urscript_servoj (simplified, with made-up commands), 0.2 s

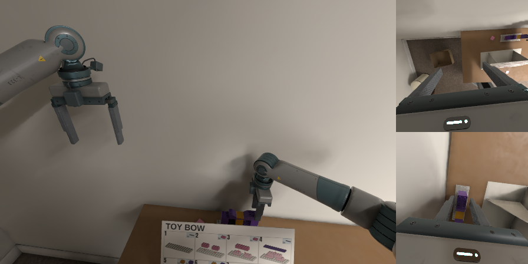R joints 62 36 -73 88 -114 90 -37, 644 -237 890, 0 -2 -100, -100 7 0, 48. L joints 98 47 -70 96 -81 115 -128, 598 313 1279, 0 0 -100, 0 -100 0, 128. Torso joints 819. Base. Camera 147 2 1569, 86 1 -50, 2 -100 0
right: servoj([1.0756, 0.6298, -1.2701, 1.5418, -1.9813, 1.5650, -0.6412])
right: rq_move(159)
left: servoj([1.7167, 0.8160, -1.2189, 1.6701, -1.4141, 2.0118, -2.2342])
left: rq_move(0)
set_torso([0.819])
set_base([0.000, 0.000, 0.0000])

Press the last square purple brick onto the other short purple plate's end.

right: servoj([1.0803, 0.7469, -1.2426, 1.6658, -1.9343, 1.5912, -0.6394])
left: servoj([1.7171, 0.8156, -1.2188, 1.6719, -1.4134, 2.0120, -2.2320])
set_base([0.000, 0.000, -0.0006])
